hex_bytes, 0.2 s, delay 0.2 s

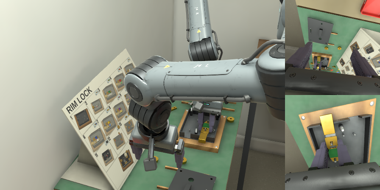R 207 783 1076, 0 100 0, -95 0 32, 26. L 31 619 727, 11 93 36, -95 -1 31, 94. Base. Camera 826, -1 52 86, 100 2 0

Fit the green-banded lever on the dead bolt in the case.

800801812800800800FC8800800800800800800000800800800
